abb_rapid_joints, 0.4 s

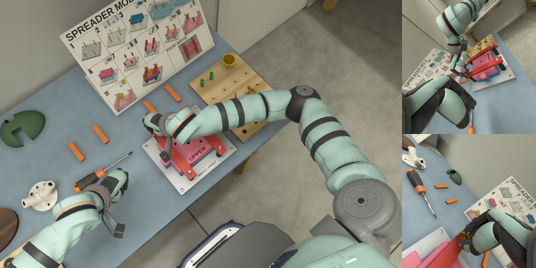R joints 58 40 -58 103 58 -85 85, 526 -73 85, 4 3 -100, 98 21 5, 9, tips 12 27 104, 18 49 105, 3 49 105. L joints 80 63 -81 119 87 -49 33, 434 87 144, 0 0 -100, -52 86 0, 0, tips 18 -38 67, 14 -40 105, 5 -37 62. Torso joints 299. Base. Camera 191 33 959, 27 -22 -94, -64 -77 0
T_ROB_R: MoveAbsJ [58.0,39.8,-58.1,102.8,58.2,-85.2,84.9], vmax, fine, tool0;
T_ROB_R: g_MoveTo 9.2;
T_ROB_R: Set_thumb [12.2,26.8,104.3];
T_ROB_R: Set_index [18.1,48.6,105.2];
T_ROB_R: Set_middle [3.5,48.6,104.9];
T_ROB_L: MoveAbsJ [80.4,63.0,-80.7,118.7,87.0,-49.4,33.3], vmax, fine, tool0;
T_ROB_L: g_MoveTo 0.0;
T_ROB_L: Set_thumb [18.2,-37.5,67.3];
T_ROB_L: Set_index [14.4,-40.3,104.6];
T_ROB_L: Set_middle [5.0,-36.6,62.5];
Set_torso [298.9];
Set_base [0.0,0.0,0.0];

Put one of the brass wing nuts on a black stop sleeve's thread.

T_ROB_R: MoveAbsJ [58.1,38.4,-58.1,102.7,57.8,-90.1,91.2], vmax, fine, tool0;
T_ROB_R: g_MoveTo 5.4;
T_ROB_R: Set_thumb [12.8,27.5,103.9];
T_ROB_R: Set_index [18.2,48.2,104.9];
T_ROB_R: Set_middle [3.4,48.4,104.4];
T_ROB_L: MoveAbsJ [80.4,63.0,-80.7,118.7,86.9,-49.4,33.3], vmax, fine, tool0;
T_ROB_L: Set_thumb [18.1,-37.5,67.2];
T_ROB_L: Set_index [14.1,-40.3,104.6];
T_ROB_L: Set_middle [5.0,-36.6,62.4];
Set_base [0.1,0.0,0.0];
